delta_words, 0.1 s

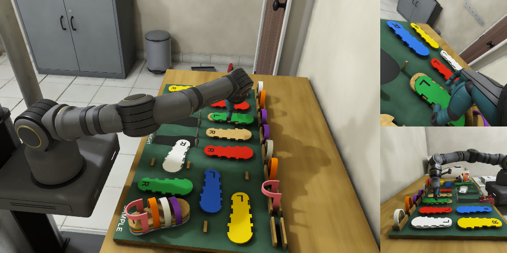R 139 607 860, -4 100 1, 17 0 99, 31, tips 13 9 91, 13 69 91, 5 37 62. Base. Camera 650, 1 61 79, 100 -1 0

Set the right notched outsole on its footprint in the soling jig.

R left 14 up 12 near 14 tipnear 1 cw 15 close 1t500500500i500500500m500500499 B500500500
